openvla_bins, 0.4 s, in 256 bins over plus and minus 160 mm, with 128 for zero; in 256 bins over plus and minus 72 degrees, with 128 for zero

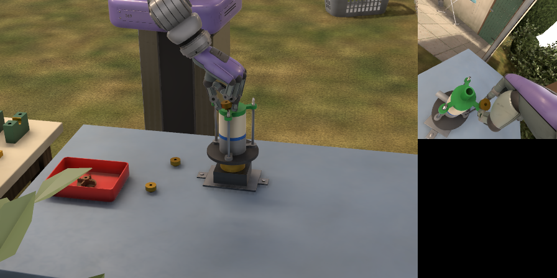R 38 -70 1307, 0 87 50, 97 12 -20, 2, tips 17 31 122, 16 63 122, 7 32 70, -8 28 64, -17 31 56. Base. Camera 1561, -2 -88 -47

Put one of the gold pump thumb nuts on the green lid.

127 132 130 128 128 128 0 128 128 128 128 128 128 128 128 128 128 128 128 128 128 128 128 128 128
